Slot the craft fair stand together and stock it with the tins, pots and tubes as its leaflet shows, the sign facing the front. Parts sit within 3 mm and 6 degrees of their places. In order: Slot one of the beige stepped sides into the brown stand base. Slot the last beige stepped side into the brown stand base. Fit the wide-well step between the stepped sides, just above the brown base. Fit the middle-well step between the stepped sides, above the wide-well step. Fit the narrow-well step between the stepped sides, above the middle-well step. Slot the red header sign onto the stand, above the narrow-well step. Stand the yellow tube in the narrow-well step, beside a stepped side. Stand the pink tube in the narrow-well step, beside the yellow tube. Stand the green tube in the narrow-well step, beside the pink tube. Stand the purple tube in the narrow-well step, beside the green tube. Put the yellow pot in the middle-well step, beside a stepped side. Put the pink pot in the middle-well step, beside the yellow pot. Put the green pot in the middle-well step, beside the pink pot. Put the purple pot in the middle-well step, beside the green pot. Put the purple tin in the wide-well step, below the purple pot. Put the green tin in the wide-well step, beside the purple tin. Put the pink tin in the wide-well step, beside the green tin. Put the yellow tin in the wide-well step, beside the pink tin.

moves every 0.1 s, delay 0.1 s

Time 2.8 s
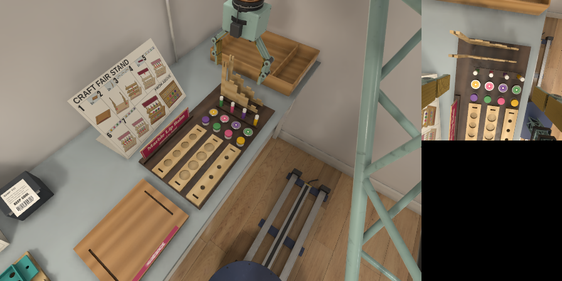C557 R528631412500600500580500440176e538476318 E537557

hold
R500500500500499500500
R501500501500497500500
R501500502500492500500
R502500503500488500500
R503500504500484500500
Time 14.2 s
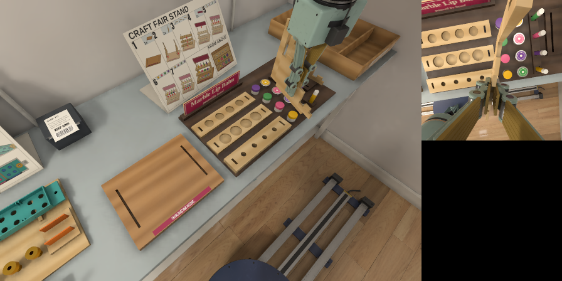C557 R564609368501600499592500539005e559449279 E537557

B470508581
B470510584
B470513585
B470515586
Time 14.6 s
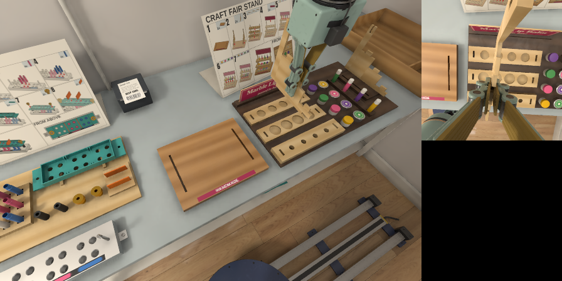C557 R564609368501600499592499539005e560449278 E537557

B471516585
B473517584
B475518580
B478519577
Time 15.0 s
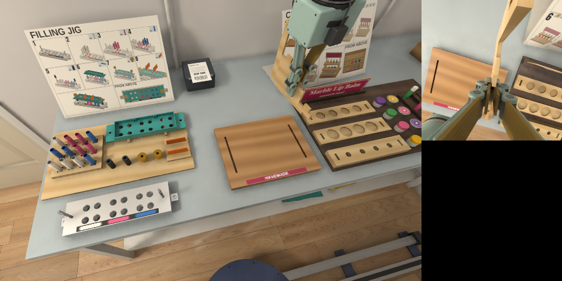C557 R564609368501600499592499539005e560449278 E537557

B481519571
B483517565
B486515558
B489514551
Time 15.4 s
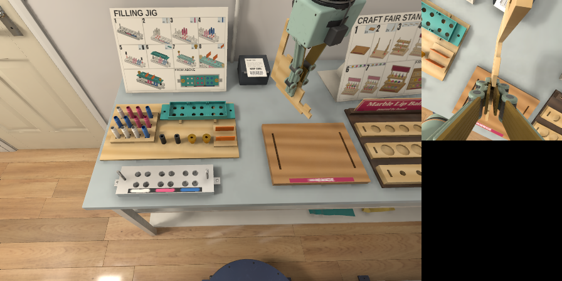C557 R564609368501600499592499539005e559449278 E537557

B492512542
B494509532
B496506523
B498504513
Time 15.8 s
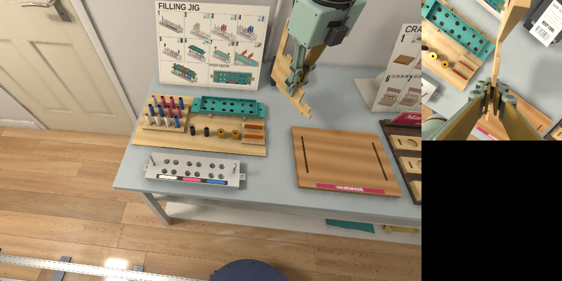C557 R564609368501600499592499539005e557449278 E537557

hold
hold
hold
hold
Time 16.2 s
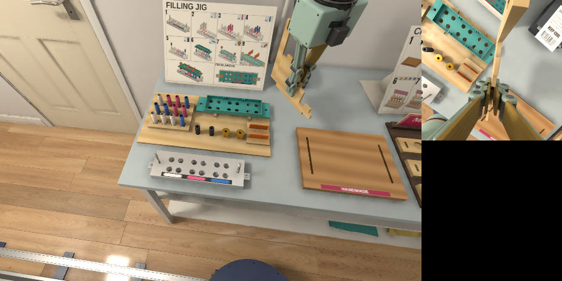C557 R564609368500600500592500539005e556449278 E537557

hold
R503503495500502500500
R506507489500505500500
R512514479501509500500
R517519470501513500500
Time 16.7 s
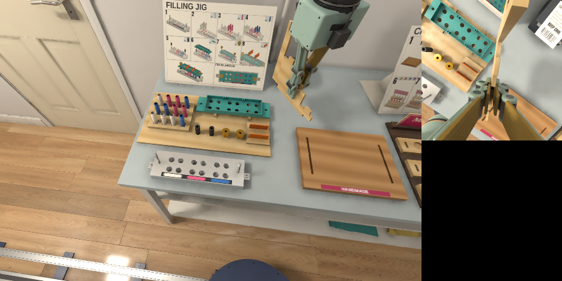C557 R565611366500600499593501536005e557449277 E537557

R522524463500517500500
R523527459499518500500
R524530459499518499500
R523530460499518499500
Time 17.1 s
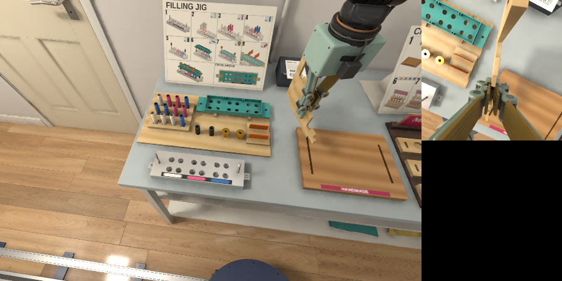C557 R573620352498600501599501515005e562448274 E537557

R521529463499516499500
R518528468499514499500
R512522479499509498500
R506515488499505498500
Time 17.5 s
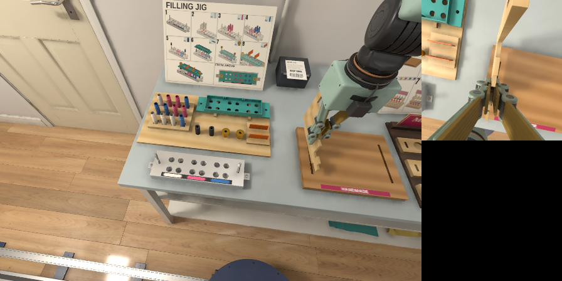C557 R582633337498600501600502491005e568448274 E537557

R502507496
hold
R500500500499500500500
hold
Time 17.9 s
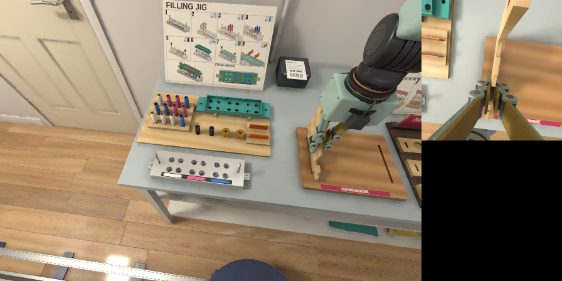C557 R584637333500600500599500487005e569450277 E537557

hold
E498500
E485497
E460493
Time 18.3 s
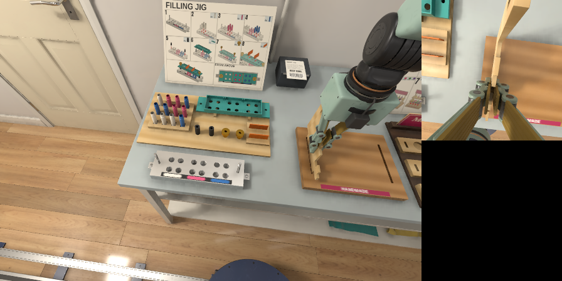C557 R583637334500600500599500487005e569450277 E537557

E426487
E393482
E366477
E349474
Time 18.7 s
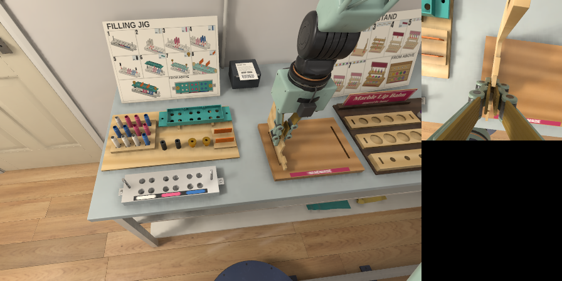C554 R549638353500600500598500517005e552451295 E519554

E341472
E345473
E361476
E386480
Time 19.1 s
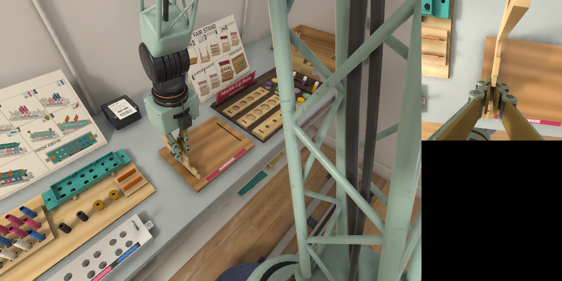C548 R466640355500600500568500573005e504453311 E482548

E420486
hold
hold
hold
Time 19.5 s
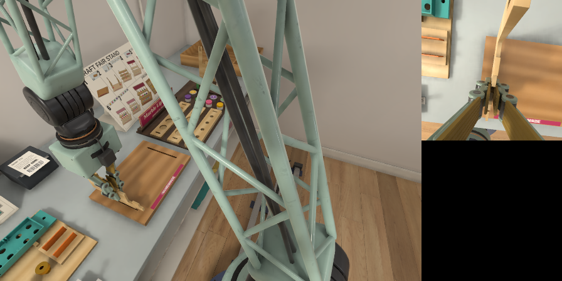C545 R426641335500600500540500592005e477454306 E463544

hold
hold
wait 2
R500503500
R501506500500499500500
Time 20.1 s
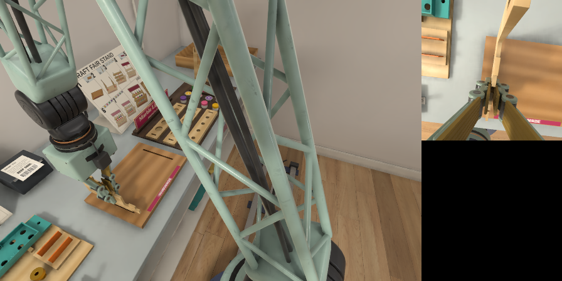C544 R425642334500600500539500592005e476454306 E462544

R501508500
R501508500
R500509500
R500509500
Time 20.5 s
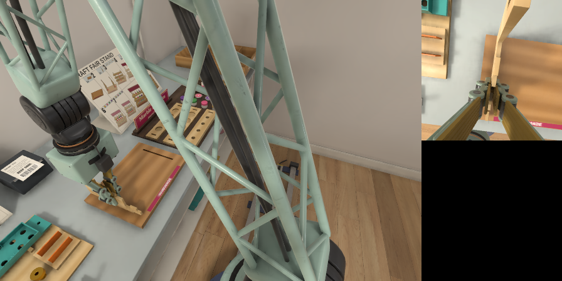C544 R425645334500600499538501593005e473456307 E462544

R500506500
hold
hold
R500501500500500500518
hold
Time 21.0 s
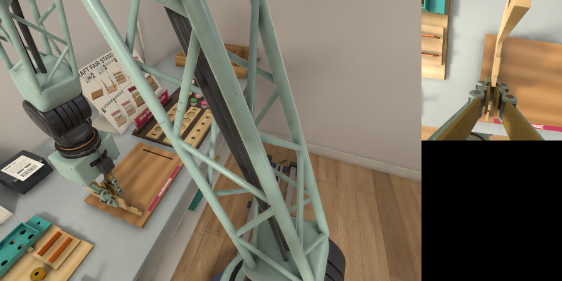C544 R425647335500600499538500593005e471457308 E462544

hold
hold
hold
R500500500
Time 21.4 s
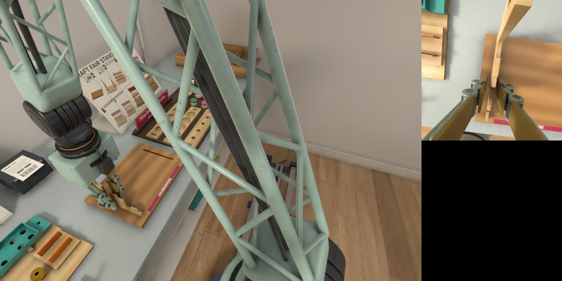C544 R425647334500600499538500593024e471457308 E462544

R500497500
R500491500
R500480500
R500470500
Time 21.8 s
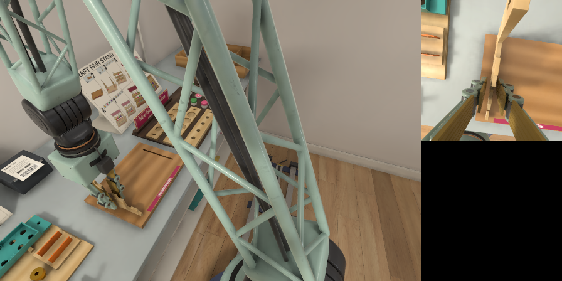C544 R425645334500600499538500593024e473456307 E462544

R503465504
R507465512
R513472525
R521480538
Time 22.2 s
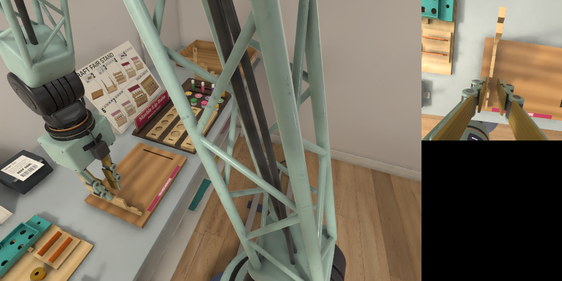C544 R427632337500600500538500593024e484450302 E462544

R526488548
R527492552
R527493552
R526495552
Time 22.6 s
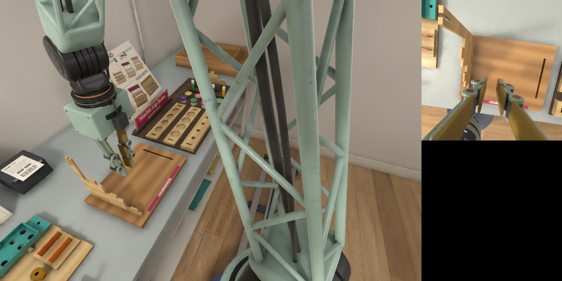C544 R436625354499600498538502593024e493449308 E462544

R527495552
R526496553
R526497552
R525498553
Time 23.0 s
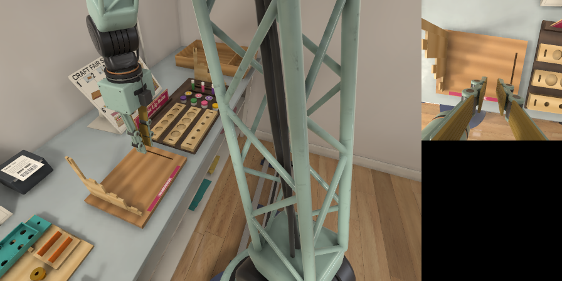C544 R446623375498600497538503593024e498450317 E462544

R525498553
R525498554
R524498554
R523499555
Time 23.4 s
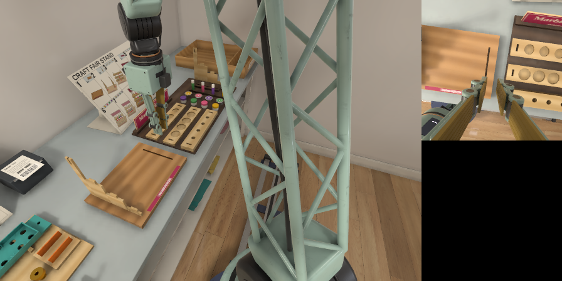C544 R456622397499600497538503593024e501453328 E462544

R523499554503500499503
R522500554
R522500554
R521501555
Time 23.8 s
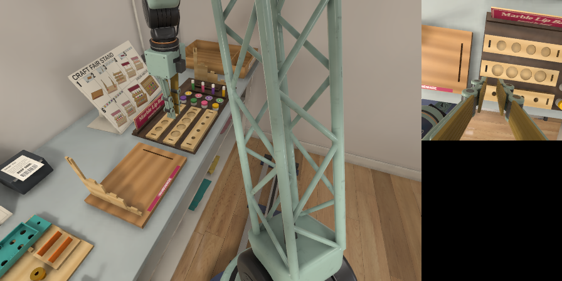C544 R466620419499600498538502593024e504458340 E462544

R521500555
R520500556
R520501556
R520502555
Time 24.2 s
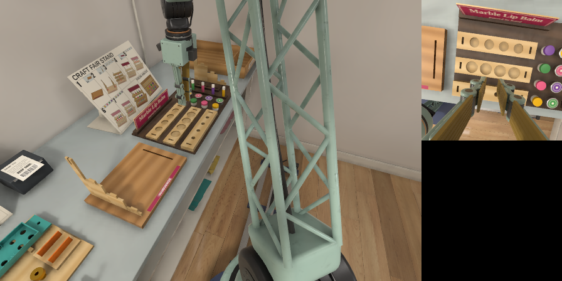C544 R474620441499600498538502593027e506464354 E462544

R519502556502500499500
R518502556
R518503556
R518503556
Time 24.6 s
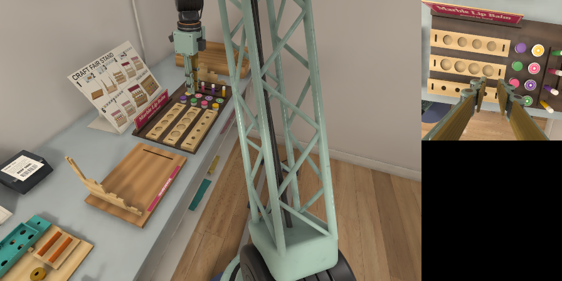C544 R481620463499600498538502593027e509474368 E462544

R517504557
R516504557
R516505557
R515505557
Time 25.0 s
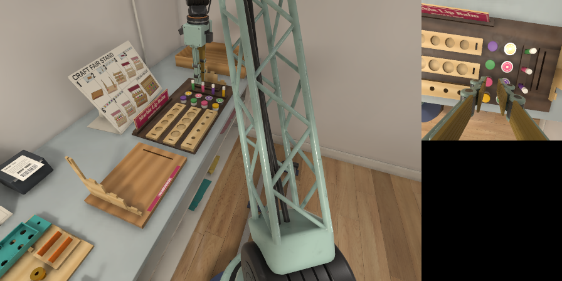C544 R488621486500600498538502593027e511486383 E462544

R515506557
R515507557
R514509556
R513509556
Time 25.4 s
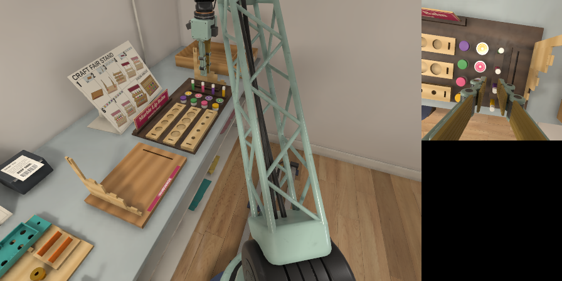C544 R494622509500600497538502593027e513504399 E462544

R511510552
R510512546
R509513539
R506514529
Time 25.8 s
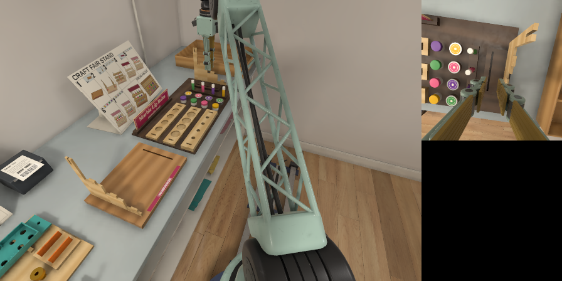C544 R499625529500600498538502593027e515528415 E462544

R503514518
R501509508
R500504503
hold
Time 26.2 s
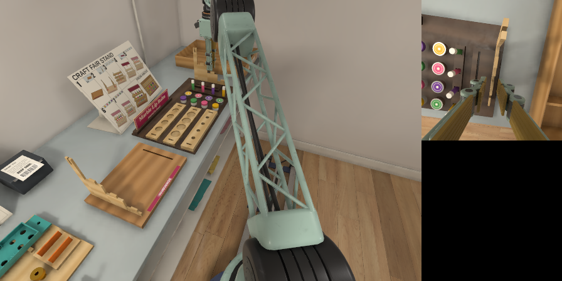C544 R501629538500600499538501593027e516543421 E462544

hold
hold
hold
hold
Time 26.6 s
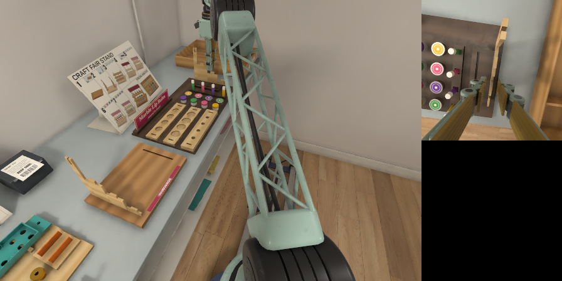C544 R501629538500600500538500593027e516541421 E462544

R500501501
hold
hold
hold
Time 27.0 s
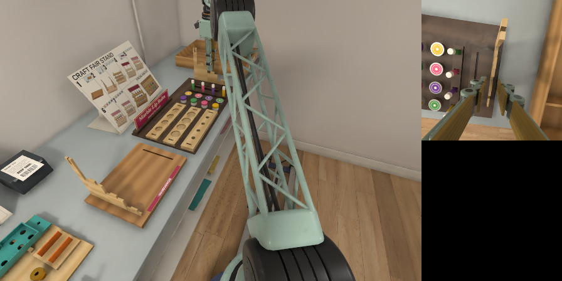C544 R501630538500600500538500593027e516542421 E462544

hold
R500505500
R501511500
R501521500
R501527500
